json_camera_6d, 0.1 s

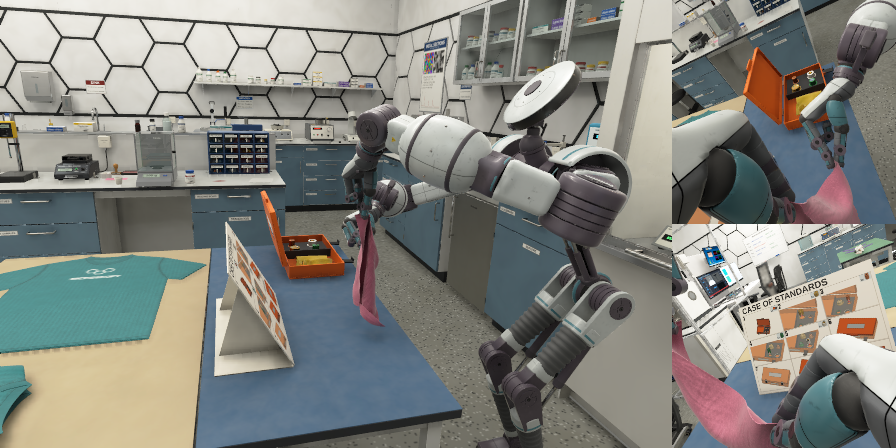R 84 72 1300, 15 78 -60, -98 5 -18, 0, tips 21 48 154, 26 64 155, 9 56 79. L 70 -34 1140, 8 96 25, 55 17 -82, 0, tips 19 -48 154, 25 -63 155, 9 -56 79. Base. Camera 1445, 3 -96 -28
{"right": {"position": [0.084, 0.072, 1.300], "rotation": [0.107, -0.619, -0.778, -0.983, 0.051, -0.176], "gripper": 0.000, "thumb": [0.021, 0.048, 0.154], "index": [0.026, 0.064, 0.155], "middle": [0.009, 0.056, 0.079]}, "left": {"position": [0.070, -0.034, 1.140], "rotation": [0.832, -0.203, 0.517, 0.550, 0.169, -0.818], "gripper": 0.000, "thumb": [0.019, -0.048, 0.154], "index": [0.025, -0.063, 0.155], "middle": [0.009, -0.056, 0.079]}, "base": [0.000, 0.000, 0.000]}

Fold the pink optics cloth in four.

{"right": {"position": [0.103, 0.053, 1.313], "rotation": [0.161, -0.481, -0.862, -0.965, 0.107, -0.241], "gripper": 0.000, "thumb": [0.023, 0.070, 0.146], "index": [0.029, 0.043, 0.147], "middle": [0.009, 0.056, 0.078]}, "left": {"position": [0.099, -0.030, 1.143], "rotation": [0.732, -0.257, 0.631, 0.670, 0.103, -0.735], "gripper": 0.000, "thumb": [0.023, -0.068, 0.147], "index": [0.029, -0.044, 0.147], "middle": [0.009, -0.055, 0.079]}, "base": [0.000, 0.000, 0.000]}
